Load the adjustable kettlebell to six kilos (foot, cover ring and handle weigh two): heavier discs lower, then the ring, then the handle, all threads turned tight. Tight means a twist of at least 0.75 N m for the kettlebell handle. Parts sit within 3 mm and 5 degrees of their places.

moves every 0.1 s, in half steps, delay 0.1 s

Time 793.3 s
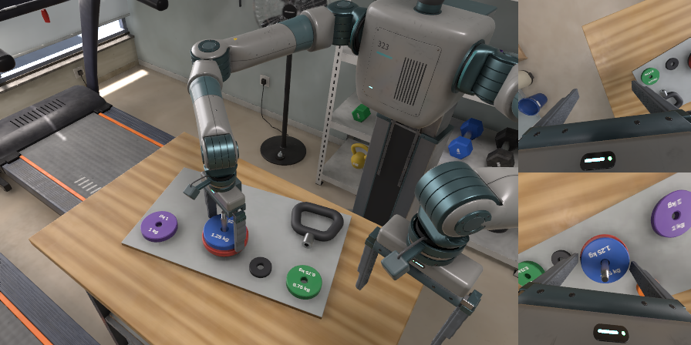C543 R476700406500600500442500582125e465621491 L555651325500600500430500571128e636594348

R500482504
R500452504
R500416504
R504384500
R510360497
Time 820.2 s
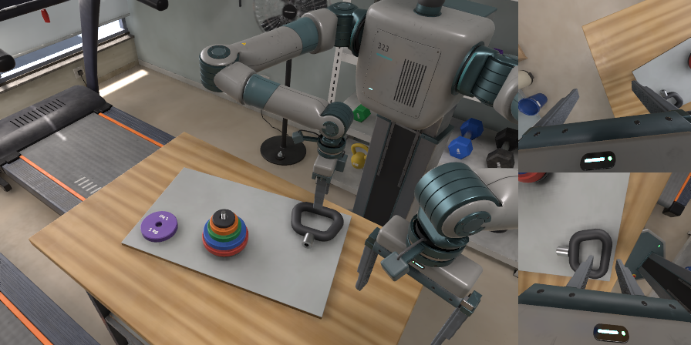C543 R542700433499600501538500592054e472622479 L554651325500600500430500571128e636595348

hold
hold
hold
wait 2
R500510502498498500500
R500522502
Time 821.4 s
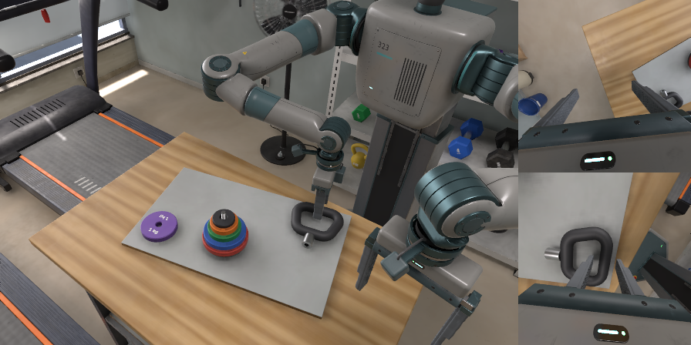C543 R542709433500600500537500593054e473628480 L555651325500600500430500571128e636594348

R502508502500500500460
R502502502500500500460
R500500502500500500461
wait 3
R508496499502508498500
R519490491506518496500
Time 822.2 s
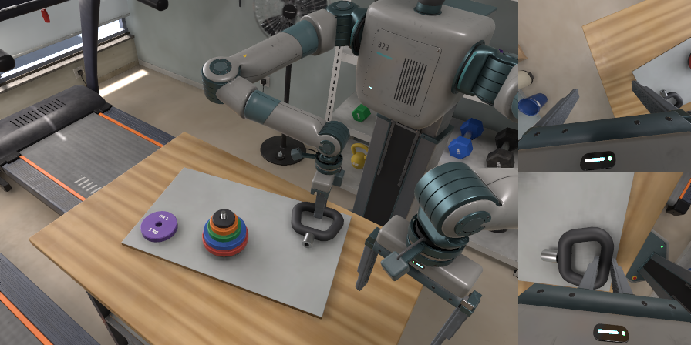C543 R542711433500600500537499593028e473629480 L555651325500600500430500571128e636594348

R538478479513538491500
R555464466521556486500
R568450449530574478500
R573434435534586468500
R560412428539588457500
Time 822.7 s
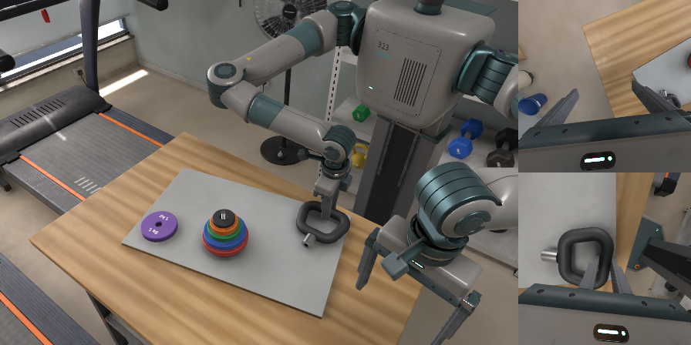C543 R551706427510599511563485576028e479630472 L555651325500600500430500571128e636594348

R535392428536584447500
R490376441522578442500
R447368454506576440500
R408372467488574441500
R380380473476574442500
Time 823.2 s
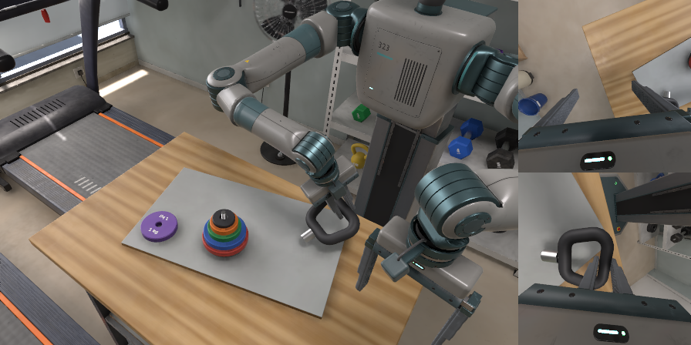C543 R553686415551585512580448530028e472633483 L555651325500600500430500571128e636594348

R363388476470572444500
R355392477470572442500
R351392479473570438500
R349390479477568432500
R345390480481564428500
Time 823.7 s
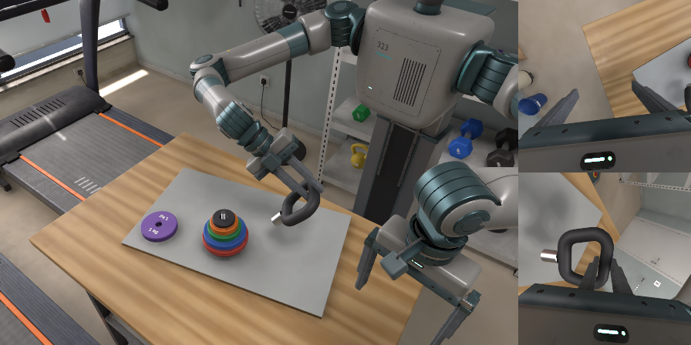C543 R530668411574561473565425509027e461640511 L554651325500600500430500571128e636594348

R343390482484560425500
R343392484488556423500
R347398484490550425500
R359418487493540435500
R375444489496530450500
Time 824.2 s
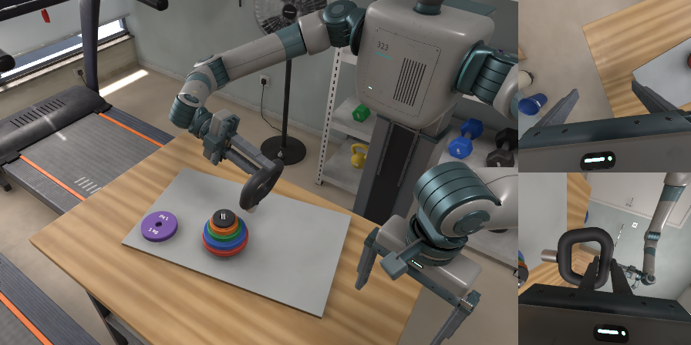C543 R501648407576519438524403499027e461651532 L554651325500600500430500571128e636594348

R392474490497518466500
R408496491
R434510493
R458514495
R480510499
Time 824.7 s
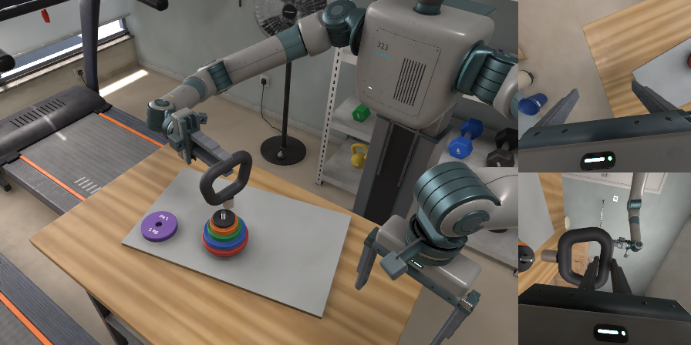C543 R479643405570500428500400500028e462656532 L554651325500600500430500571128e636594348

hold
hold
hold
hold
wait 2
R504494500
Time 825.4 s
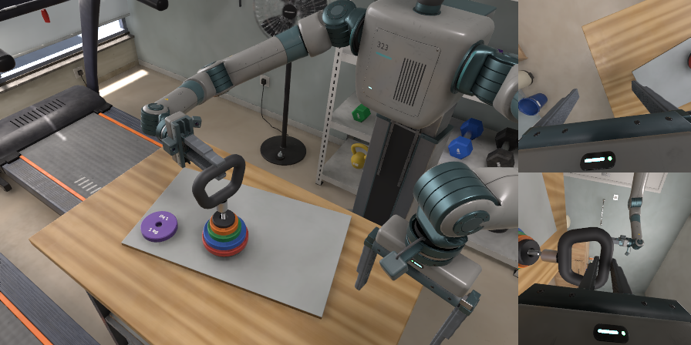C543 R477644404569500428500400500027e463656532 L554651325500600500430500571128e636594348

R504492500
hold
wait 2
R502496502
R504500502
R506506500
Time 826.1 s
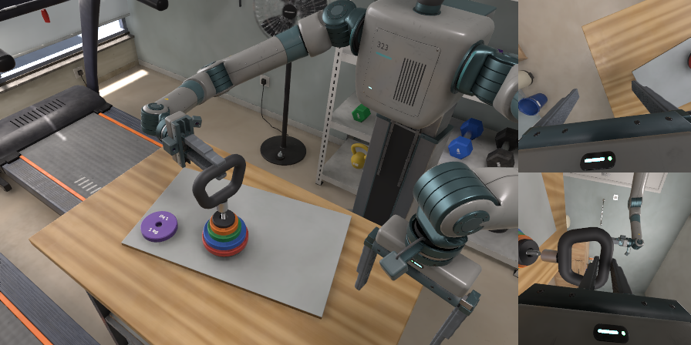C543 R477644404569500428500400500027e463656531 L554651325500600500430500571128e636594348

R506510500
R506510500
R504512500
R502512502
R502512502
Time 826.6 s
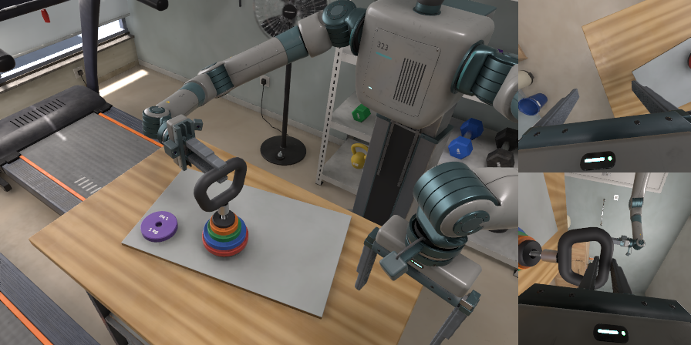C543 R478647404569500428500400500027e463657531 L554651325500600500430500571128e636594348

R502512502
R502512502
R502512502
R502510502
hold
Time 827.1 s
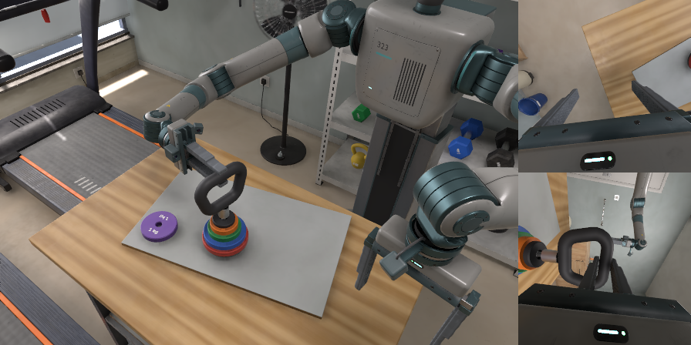C543 R478650404569500428500400500028e464659531 L554651325500600500430500571128e636594348

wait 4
R502496500500500500500
hold
hold
hold
R502498500500500500533
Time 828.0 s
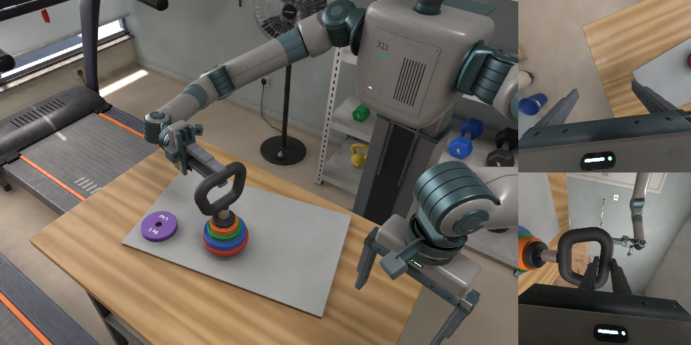C543 R477650404569499428500400501028e464659531 L554651325500600500430500571128e636594348

hold
hold
hold
R504500502504500502500
R504502502509500509500
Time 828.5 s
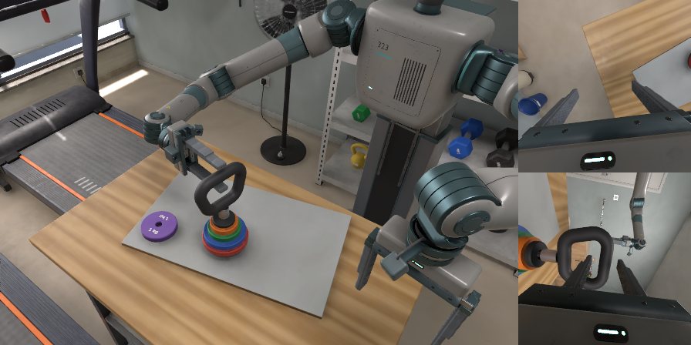C543 R478650404569499428500400500061e464659531 L554651325500600500430500571128e636594348

R504502500521500520500
R504504500535500535500
R504504500548500550540
R504506502560500561540
R503506508565498569540
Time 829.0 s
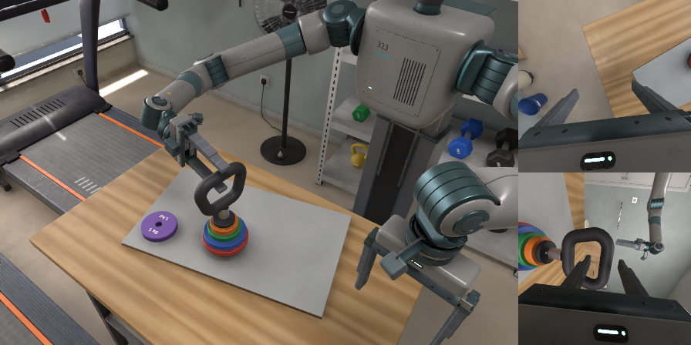C543 R479651404567530432521405479097e458644531 L554651325500600500430500571128e636594348

R511508515565492575531
R520508522562482579500
R532508528558474581500
R538506533554466580500
R543504535552462580500
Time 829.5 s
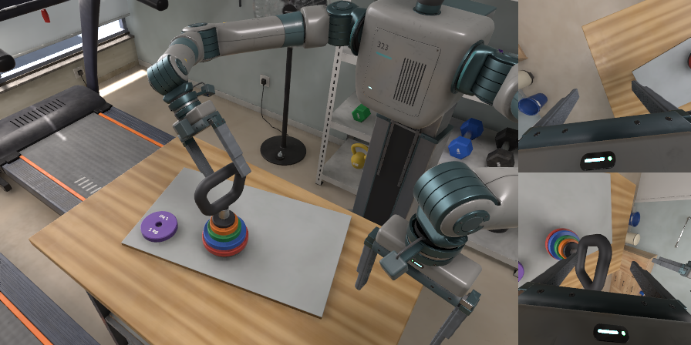C543 R483653407544581461565441452128e456616517 L554651325500600500430500571128e636594348

R545502537550458578500
R545498536547458574500
R540496533539462563500
R530496526530470548500
R519496519520480534500
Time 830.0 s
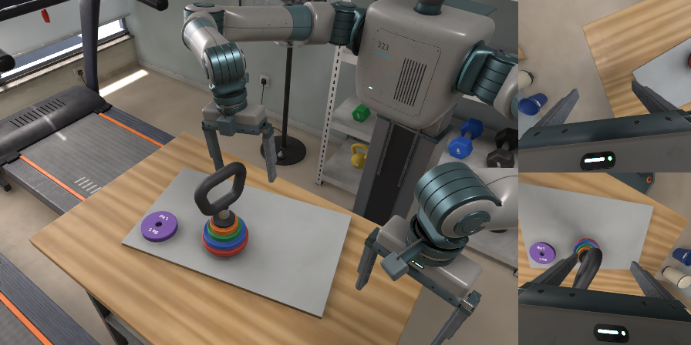C543 R491654413508600494592490462128e463597498 L555651325500600500430500571128e636594348

hold
R505498508505494508500
hold
hold
hold
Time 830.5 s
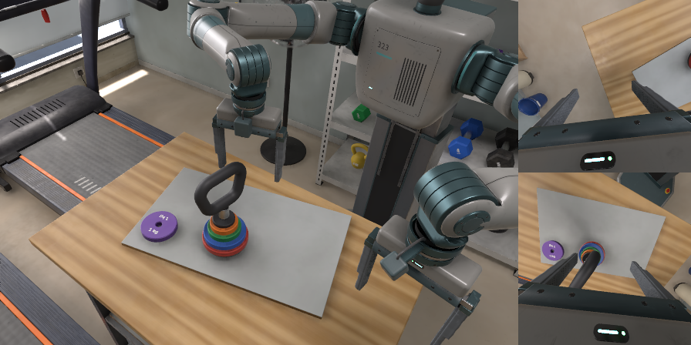C543 R492654414500600500594500467128e465594494 L554651325500600500430500571128e636594348

hold
hold
hold
R498500504
hold
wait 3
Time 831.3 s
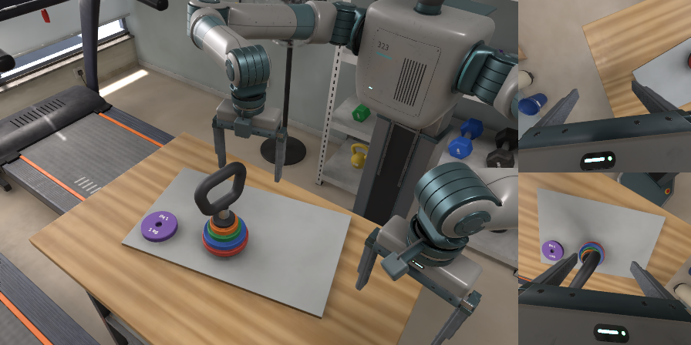C543 R492654414500600500594500467128e465595494 L555651325500600500430500571128e636594348

R526498498
R553498486500502502500
R576498450
R579498412
R547498375
R496498361
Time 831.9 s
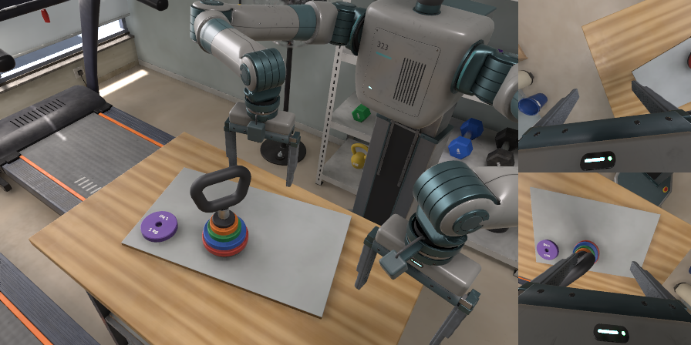C543 R501654406500600500594500466128e472594482 L554651326500600500430500571128e636594348

R436498385
R389500427498498500500
R366500496
R371500557
R412500610
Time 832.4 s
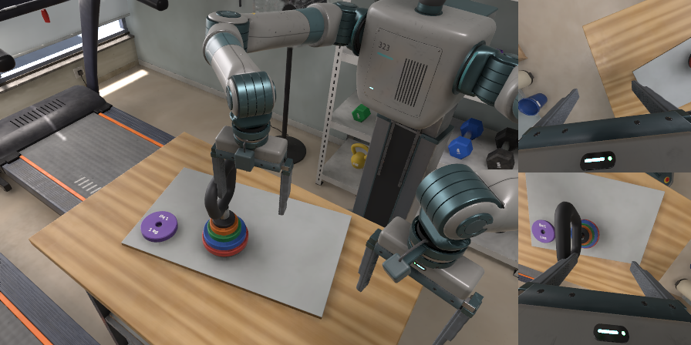C543 R491654389500600501594500466127e478595473 L555651325500600500430500571128e636594348

R466500638e425494619
R536500631e442492600
R594498605
R629498546
R638498484
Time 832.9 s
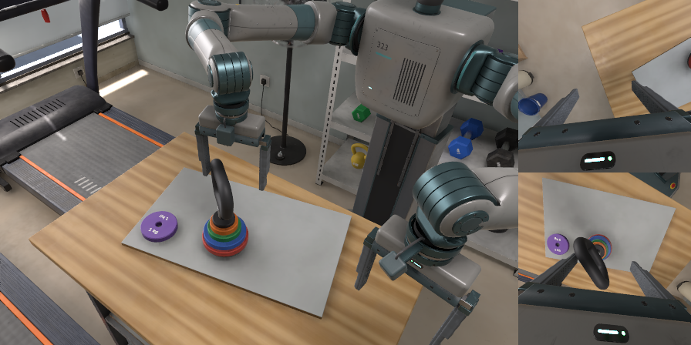C543 R485654409499600499594500467128e466594492 L554651325500600500430500571128e636594348

R606500422
R565500379
R498500367
R439500383
R389500433
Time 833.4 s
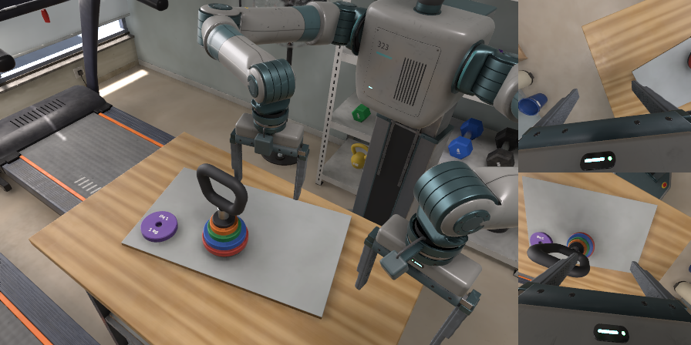C543 R501654395500600501594501466128e477594475 L555651325500600500430500571128e636594348

R364500494
R377500563
R409500612
R474500636
R538498635
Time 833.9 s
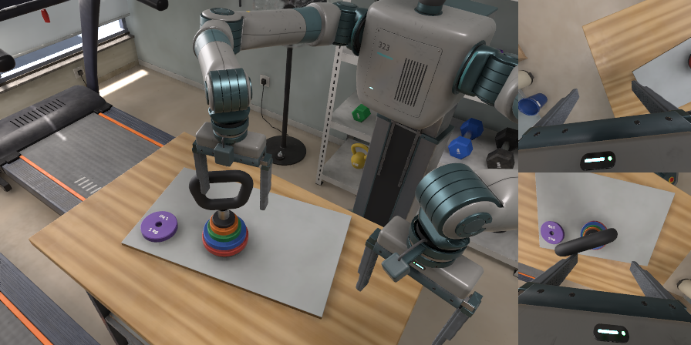C543 R482655395500600500594500466127e473595481 L555651325500600500430500571128e636594348

R597498598
R633498546
R632498478
R610498422
R557498380
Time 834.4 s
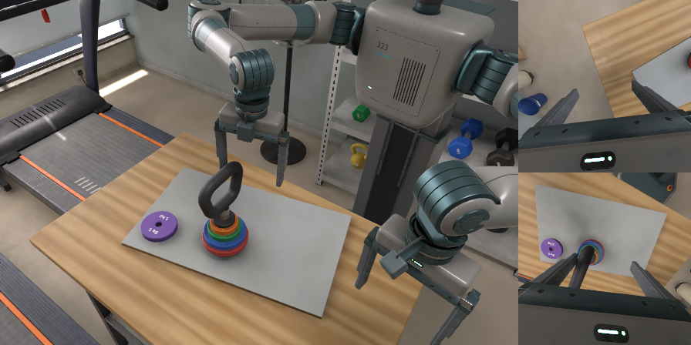C543 R498655410499600499594501467128e469594487 L554651325500600500430500571128e636594348

R498500365
R432500391
R385500433
R365500502
R373500565
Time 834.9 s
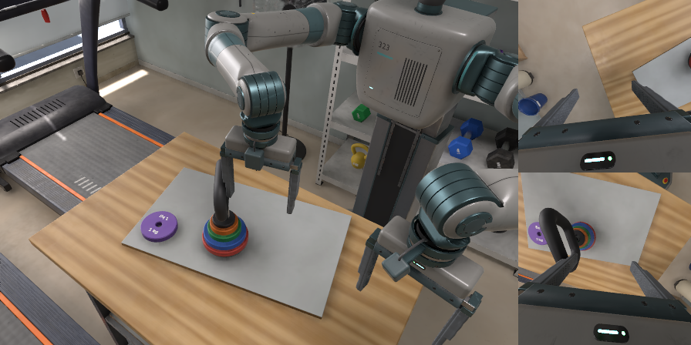C543 R493655389500600501594500466127e478596473 L555651325500600500430500571128e636594348

R417500614e428496605
R471500640e425496621
R544498630e445492598
R599498602
R631498540
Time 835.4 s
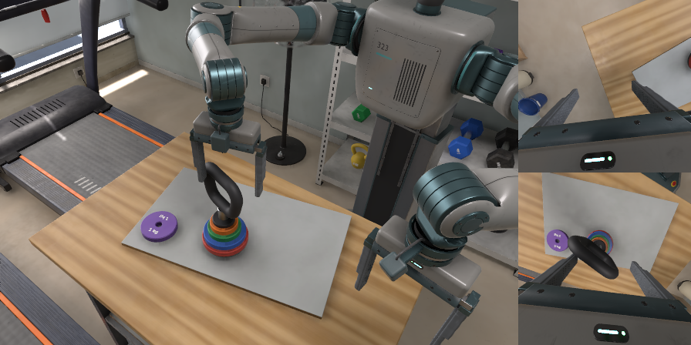C543 R484655408499600499594500467128e466595493 L554651325500600500430500571128e636594348

R636498476
R603500415
R559500376
R490500369
R432500389
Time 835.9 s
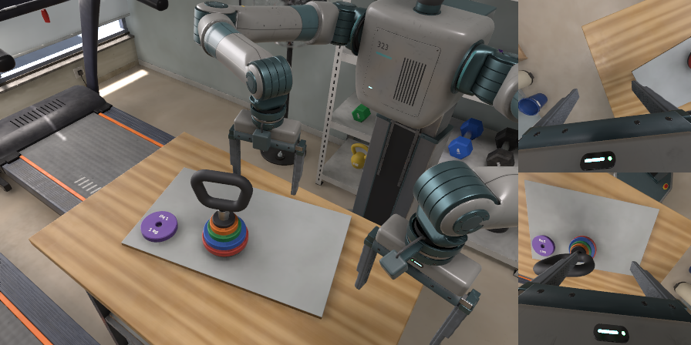C543 R502655403499600500594501466128e472594482 L554651325500600500430500571128e636594348

R384500441
R363500502
R378500569
R413500616
R474500634
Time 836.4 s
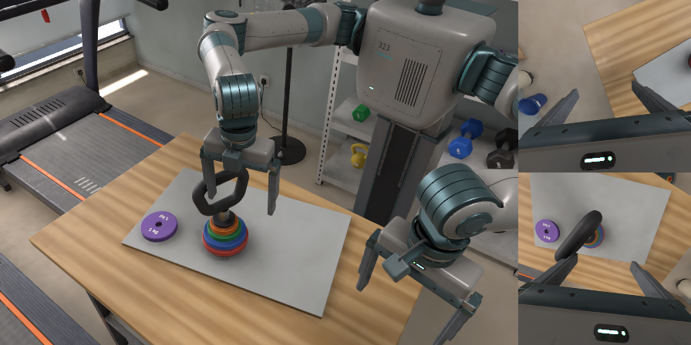C543 R484655394500600500594500466127e472596481 L555651325500600500430500571128e636594348

R528498630
R563498599
R571498566
R544496529
R506496502
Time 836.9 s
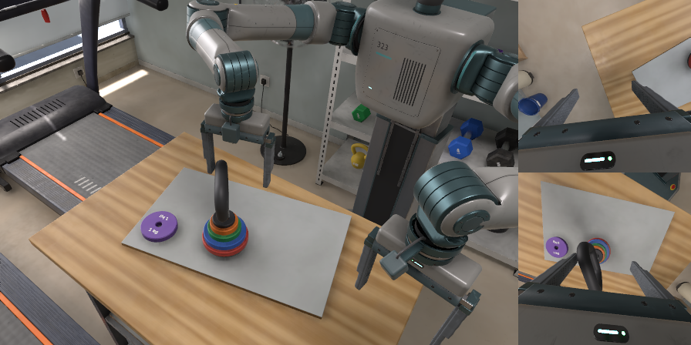C543 R488656413499600499594500467128e464595495 L555651325500600500430500571128e636594348

R457494479
R424492464
R418492464
R430494471
R455496483
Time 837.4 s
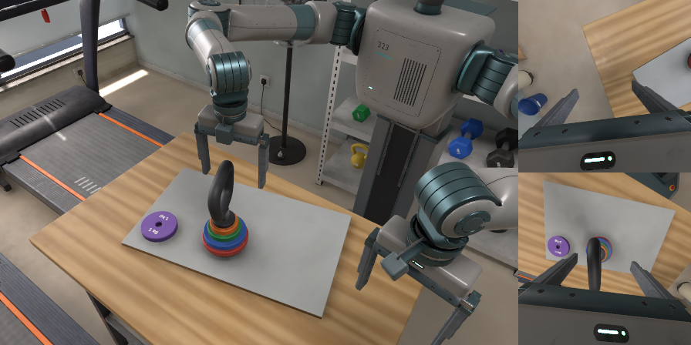C543 R480655408500600500594500466128e466596492 L554651325500600500430500571128e636594348

hold
hold
hold
hold
R500498502500500500460
R500498502500500500460
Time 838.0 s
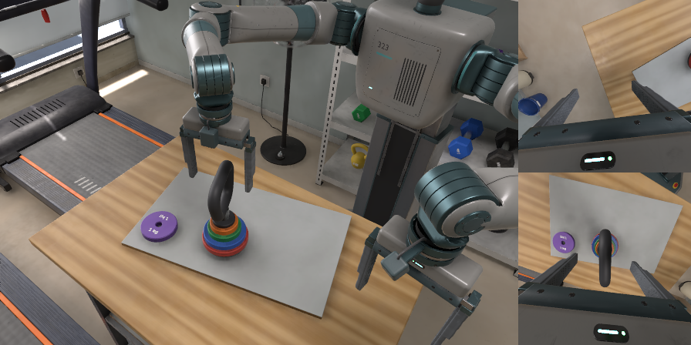C543 R475654406500600500594500466128e466596491 L555651325500600500430500571128e636594348

R500498504500500500460
hold
hold
R502498504500500500460
R502498502500500500460
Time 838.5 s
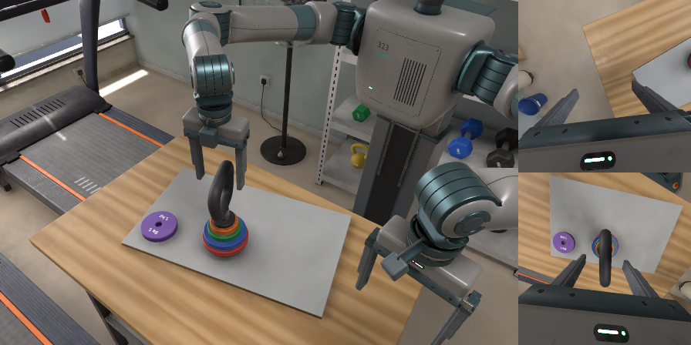C543 R475654406500600500594500467079e466596491 L555651325500600500430500571128e636594348

R502498502500500500460
R500498502500500500460
R500498504500500500461
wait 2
R500498506500506500500
R500498504500534500500e504492494
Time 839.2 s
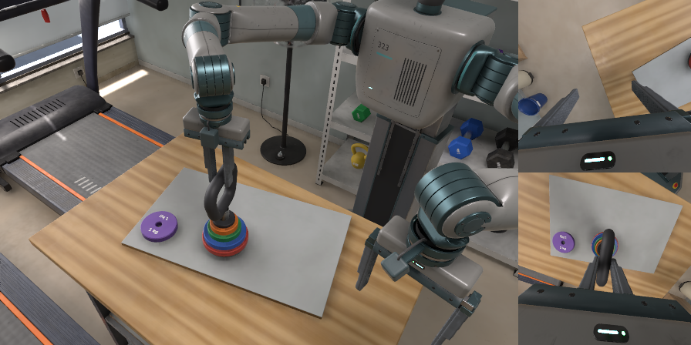C543 R476654406500600500594500467028e466596491 L555651325500600500430500571128e636594348

R500498504500568500500
R500498504500600500500
R500498506500616500500
R500498506500616500500
R500498504500606500500
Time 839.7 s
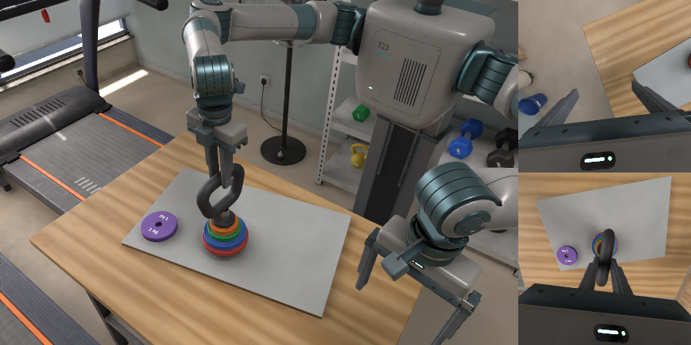C543 R476655406500600500567500426028e467594491 L555651325500600500430500571128e636594348

R500498504500586500500
R500498504500568500500
R500498504500546500500
hold
hold
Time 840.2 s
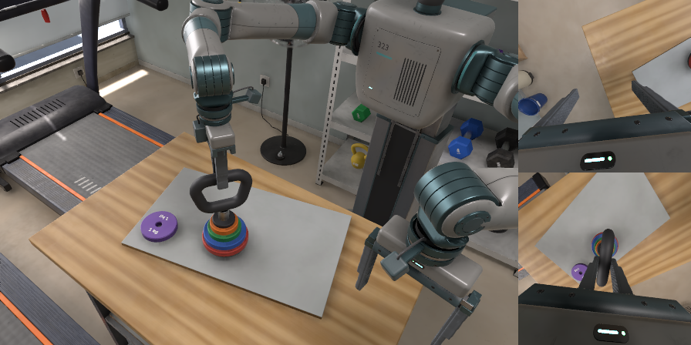C543 R476655406500600500527500404028e467593491 L555651325500600500430500571128e636594348

hold
hold
hold
R500498504500506500500
R500498504500502500540
R500498504500500500540
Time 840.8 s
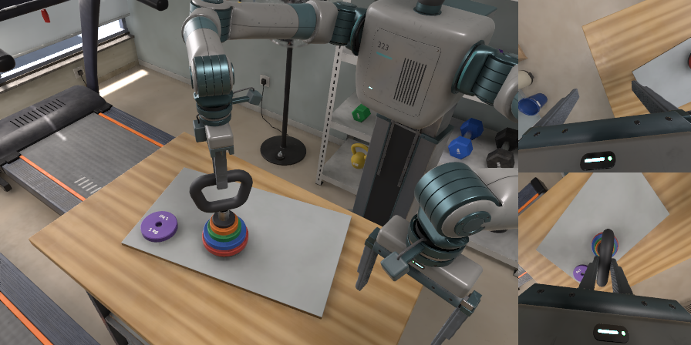C543 R475655406500600500525500403045e467593491 L555651325500600500430500571128e636594348

R500498504500500500525
hold
R502496502
R502484502
R502466504
R503432512
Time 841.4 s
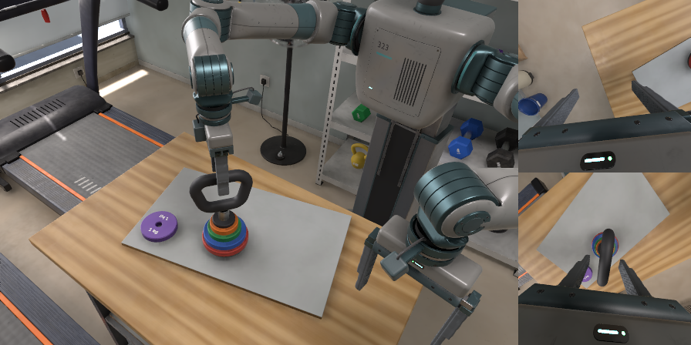C543 R475654406500600500525500403070e467592491 L554651325500600500430500571128e636594348

R504406526
R509404565
R514420605
R518442634
R517460642
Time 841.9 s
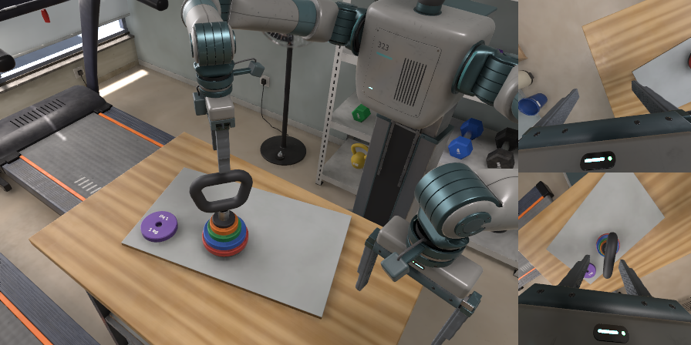C543 R477639415500600500525500403070e464584502 L555651325500600500430500571128e636594348

R515474619
R511482589
R508490553
R506496529
hold
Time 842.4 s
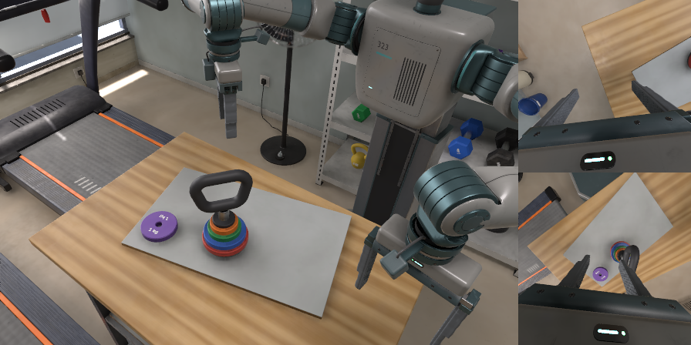C543 R479634433500600500525500403070e460583515 L554651325500600500430500571128e636594348

hold
R502498504
hold
hold
hold
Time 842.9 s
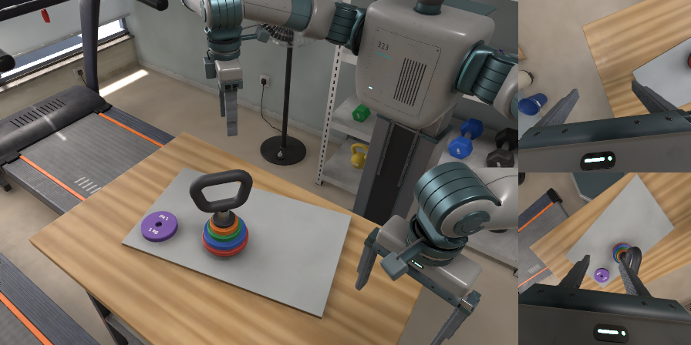C543 R479634435500600500525500403070e460583516 L554651325500600500430500571128e636594348

hold
hold
hold
hold
hold
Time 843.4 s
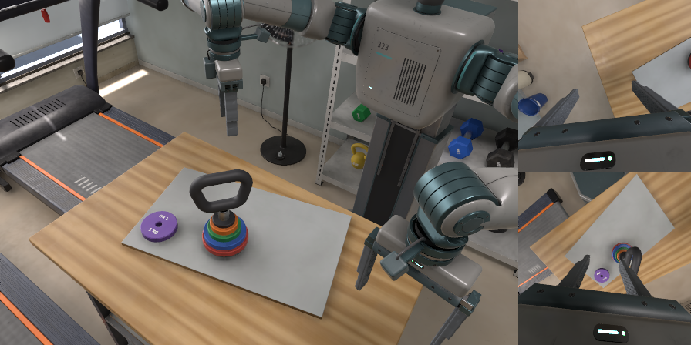C543 R479634435500600500525500403070e460583516 L554651325500600500430500571128e636594348

done
